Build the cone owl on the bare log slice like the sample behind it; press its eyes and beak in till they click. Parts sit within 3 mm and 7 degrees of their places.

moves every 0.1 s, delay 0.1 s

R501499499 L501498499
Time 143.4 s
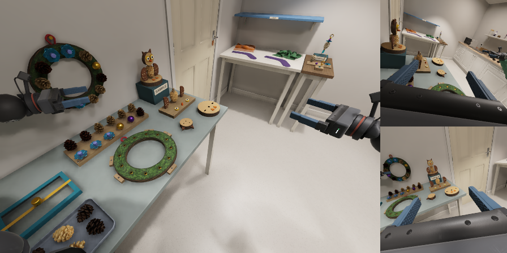C542 R594574355439511579579497562110e670638216 L406573374584507554555490417110e312524236

B500499501
B501495504
B501489509
B502483514
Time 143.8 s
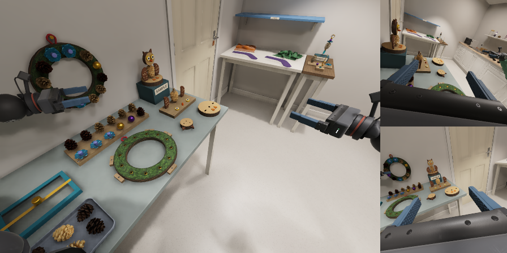C542 R594573355439511579579497562110e671638216 L406573374584507554555489417110e313524236

B502478518
L502498498 B503472521
B504467525
B505462530
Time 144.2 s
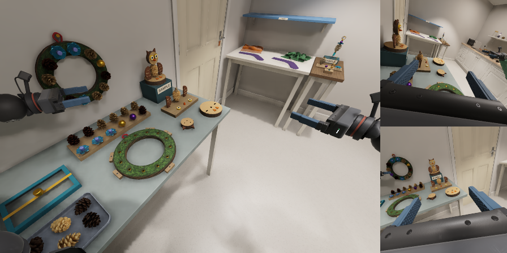C542 R595574355439511579579497562110e671638216 L407572374584507554555490417110e312524237

B505458534
B506453538
B507449541
B508444545
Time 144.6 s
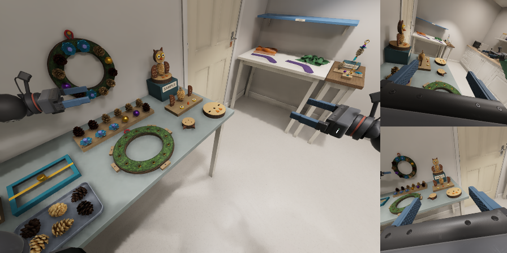C542 R594574355439511579579497562110e668638214 L406573374584507554555490417110e310524240

B508441548
B509438550
B509435552
B509433554
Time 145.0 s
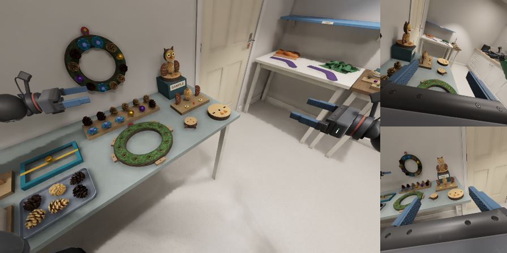C542 R594574355439511579579497562110e667638214 L406572374584507554555490417110e309524240

B510431556
B511428558
B511428558
B511426559
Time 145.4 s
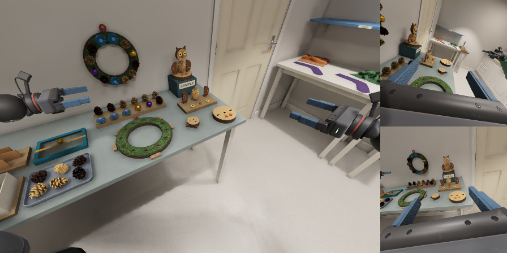C542 R594574355439511578579497562110e671638217 L406573374584507554555490417110e312524237

B511427559
B511426559
B511427559
B511427559
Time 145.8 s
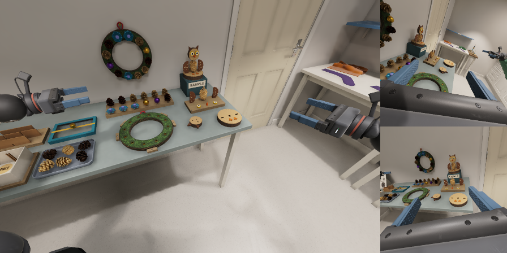C542 R594574355439511578579497562110e666638214 L406573374584507554555490417110e308524241

B511429558
B510432554
B510432554
B509436552
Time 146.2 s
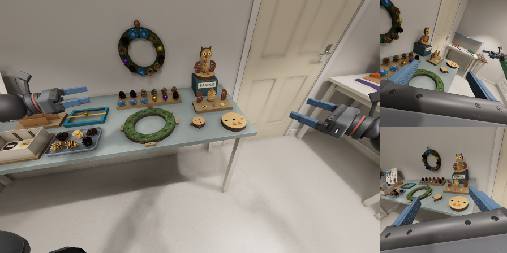C542 R594574355439511578579497562110e670638217 L406573374584507554555490417110e312524237

B508440549
B508443546
B508445544
B507450540
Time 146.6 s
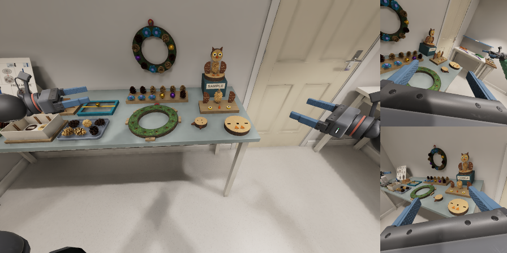C542 R594574355439511578579497562110e667638214 L406572374584507554555490417110e309524240

B505455536
B505460532
B505464529
B504468526
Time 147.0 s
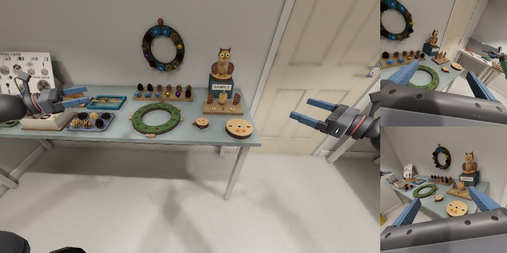C542 R594574355439511578579497562110e670638217 L406572374584507554555490417110e311524237

R500499499 B503474521
B502480516
B501485512
B501491507
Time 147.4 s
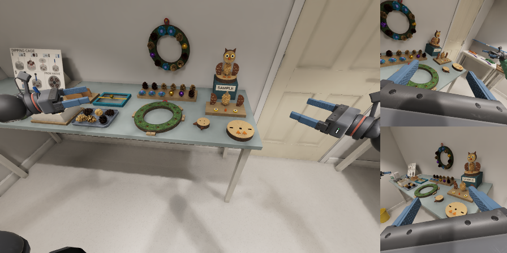C542 R594574355439511578579497562110e669638217 L406572374584507554555490417110e311524236

hold
hold
hold
hold
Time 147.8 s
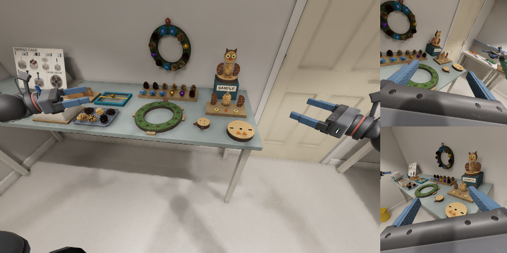C542 R594574355439511578579497562110e670638216 L406573374584507554555490417110e312524236

hold
hold
R500505508498500499500 L509501503505500502500
R496513519496501498483 L518504510510500504500
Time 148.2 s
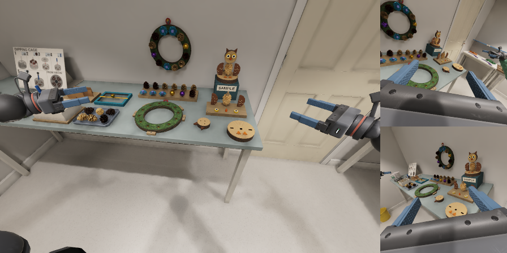C542 R594574356439512578579497562110e671638218 L407573374584507555555492417110e311525237

R492523535493502496500 L531509519516500506500
R490530547491502494460 L541513524519500509500
R490534552490502493460 L545516526514500511500
R490534550490502493464 L546517525507500512500
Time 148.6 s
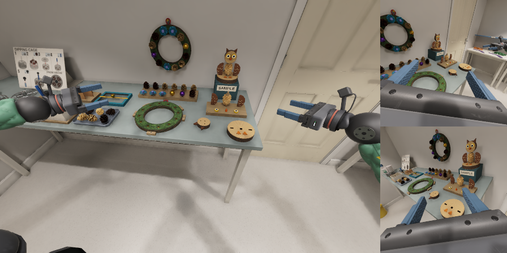C542 R590586374442526578580498560064e672636235 L422578384583504555554517418110e309543252

R493524535492502495500 L534512517501499510500
R496512519495501497500 L519505508499499506500
R498506510497501498500 L511501502499499504500
R498506509 L510503502499499503500
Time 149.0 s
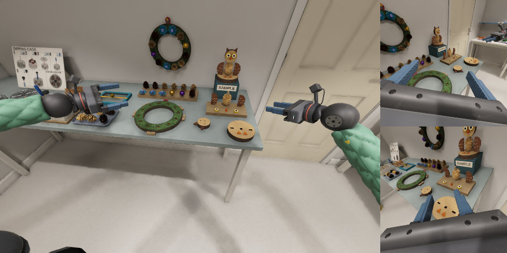C542 R587594384445535576581499559047e669636244 L432582389582512556552523418110e310549260

R498507511498500499500 L511505504498500503500
R498509513497500499500 L511505506498500504500
R498508513497501498500 L511505506499499504500
R498508512497501498500 L510504505499499503500
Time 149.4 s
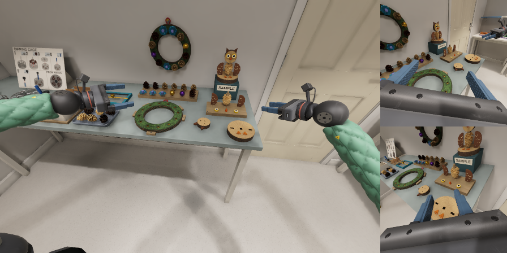C542 R586598390447540575581499558047e667637252 L437585392581518556552524418110e311556267

R498506511498501498500 L511503503498500503500
R498507511498501498500 L511503504497500504500
R498508512497501499500 L511504505496500505500
R498509513497500499500 L511505506495500505500
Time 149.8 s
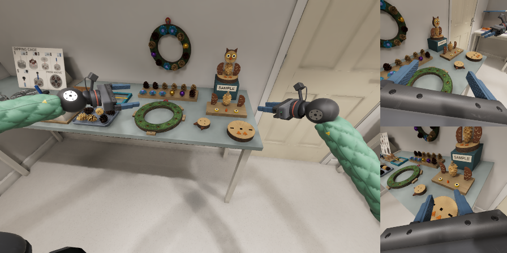C542 R584601396449544574582499557047e665638257 L442586395580524555551523417110e312561272

R498509513497500498500 L512505506495499505500
R498508513497501498500 L513505506495499505500
R498507512498501498500 L512504506495500504500
R498509514497501498500 L514505506494500505500
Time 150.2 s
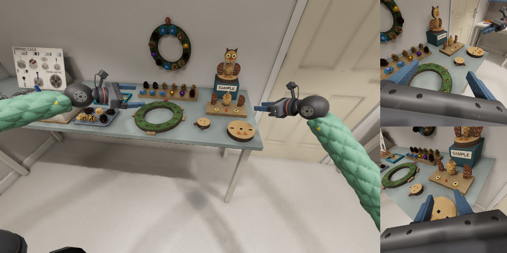C542 R583606401450548572582499557047e662638263 L446589398578534553550520415110e315566279

R495517527494501497500 L525511512489500509500
R492527542492502495500 L537517520483499514500
R490534550490502494500 L544521526479500517500
R490534550490502493500 L545520525480500517500
